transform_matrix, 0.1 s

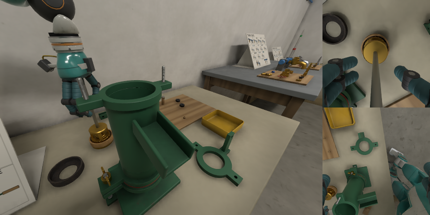R 360 -198 386, 1 1 -100, -88 -48 -1, 126, tips 0 -75 146, 12 74 147, -12 74 147. L 497 209 144, 1 -1 -100, 100 -3 1, 50, tips 0 34 145, 12 -34 146, -12 -33 146. Base. Head 0 30. Camera 197 -1 312, 87 0 -50, 0 -100 0
right matrix: 0.476 -0.879 0.005 0.360 -0.879 -0.476 0.007 -0.198 -0.004 -0.008 -1.000 0.386; gripper: 0.126; thumb: 0.000 -0.075 0.146; index: 0.012 0.074 0.147; middle: -0.012 0.074 0.147
left matrix: 0.027 1.000 0.015 0.497 1.000 -0.027 -0.009 0.209 -0.008 0.015 -1.000 0.144; gripper: 0.050; thumb: 0.000 0.034 0.145; index: 0.012 -0.034 0.146; middle: -0.012 -0.033 0.146
base: 0.000 0.000 0.000
head: -0.002 0.525

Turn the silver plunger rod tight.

right matrix: 0.476 -0.879 0.004 0.362 -0.879 -0.476 0.007 -0.197 -0.004 -0.006 -1.000 0.386; thumb: 0.000 -0.074 0.146; middle: -0.012 0.074 0.146
left matrix: 0.339 0.941 -0.004 0.496 0.941 -0.339 0.000 0.210 -0.002 -0.003 -1.000 0.130; gripper: 0.051; thumb: 0.000 0.035 0.145; index: 0.012 -0.033 0.146
